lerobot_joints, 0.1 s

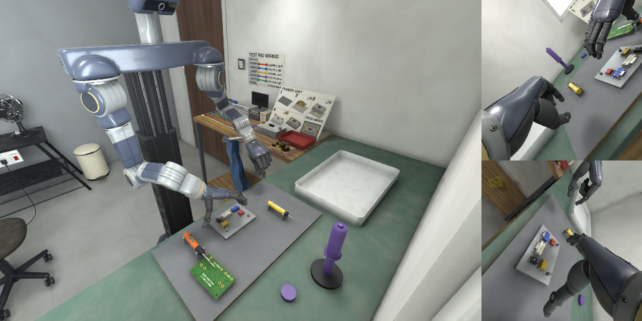R joints -28 11 23 100 33 -84 -84, 453 -45 83, 35 3 -93, 7 100 6, 96, tips 15 -29 113, 21 125 112, 4 125 113, -12 125 110, -29 120 89. L joints -59 -42 44 125 13 -34 9, 401 200 116, 38 -1 -92, -87 34 -36, 15, tips 15 -26 124, 15 -68 126, 6 -44 74, -10 -40 66, -21 -39 59. Torso joints 654. Base. Camera 897 -364 631, -63 58 -52, 68 73 -2
{"right_j1.pos": -28.1, "right_j2.pos": 10.6, "right_j3.pos": 22.7, "right_j4.pos": 99.9, "right_j5.pos": 32.8, "right_j6.pos": -83.7, "right_j7.pos": -83.7, "right_grip.pos": 100, "right_thumb_x.pos": 15.0, "right_thumb_y.pos": -29.1, "right_thumb_z.pos": 112.8, "right_index_x.pos": 20.8, "right_index_y.pos": 124.7, "right_index_z.pos": 111.6, "right_middle_x.pos": 4.2, "right_middle_y.pos": 125.0, "right_middle_z.pos": 112.8, "right_ring_x.pos": -12.3, "right_ring_y.pos": 125.3, "right_ring_z.pos": 109.5, "right_little_x.pos": -29.3, "right_little_y.pos": 120.1, "right_little_z.pos": 88.7, "left_j1.pos": -58.5, "left_j2.pos": -42.5, "left_j3.pos": 43.9, "left_j4.pos": 125.1, "left_j5.pos": 13.5, "left_j6.pos": -33.9, "left_j7.pos": 8.6, "left_grip.pos": 15, "left_thumb_x.pos": 14.9, "left_thumb_y.pos": -26.2, "left_thumb_z.pos": 124.4, "left_index_x.pos": 14.8, "left_index_y.pos": -68.0, "left_index_z.pos": 126.0, "left_middle_x.pos": 6.2, "left_middle_y.pos": -43.8, "left_middle_z.pos": 74.1, "left_ring_x.pos": -9.9, "left_ring_y.pos": -39.9, "left_ring_z.pos": 65.7, "left_little_x.pos": -21.1, "left_little_y.pos": -39.2, "left_little_z.pos": 59.4, "t1.pos": 654.1, "forward.pos": 0.0, "left.pos": 0.0, "turn_left.pos": 0.0}

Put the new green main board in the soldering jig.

{"right_j1.pos": -27.0, "right_j2.pos": 9.0, "right_j3.pos": 24.7, "right_j4.pos": 101.1, "right_j5.pos": 33.9, "right_j6.pos": -79.2, "right_j7.pos": -77.8, "right_grip.pos": 100, "right_thumb_x.pos": 15.0, "right_thumb_y.pos": -28.3, "right_thumb_z.pos": 113.5, "right_index_x.pos": 20.8, "right_index_y.pos": 119.7, "right_index_z.pos": 115.6, "right_middle_x.pos": 4.2, "right_middle_y.pos": 120.8, "right_middle_z.pos": 116.3, "right_ring_x.pos": -12.3, "right_ring_y.pos": 121.2, "right_ring_z.pos": 112.8, "right_little_x.pos": -28.3, "right_little_y.pos": 118.7, "right_little_z.pos": 90.2, "left_j1.pos": -58.5, "left_j2.pos": -42.5, "left_j3.pos": 43.9, "left_j4.pos": 125.1, "left_j5.pos": 13.5, "left_j6.pos": -33.9, "left_j7.pos": 8.6, "left_grip.pos": 15, "left_thumb_x.pos": 14.8, "left_thumb_y.pos": -25.9, "left_thumb_z.pos": 124.4, "left_index_x.pos": 14.5, "left_index_y.pos": -66.8, "left_index_z.pos": 125.9, "left_middle_x.pos": 6.0, "left_middle_y.pos": -44.2, "left_middle_z.pos": 73.5, "left_ring_x.pos": -9.9, "left_ring_y.pos": -39.9, "left_ring_z.pos": 65.5, "left_little_x.pos": -21.4, "left_little_y.pos": -39.6, "left_little_z.pos": 59.2, "t1.pos": 654.1, "forward.pos": 0.0, "left.pos": 0.0, "turn_left.pos": 0.0}
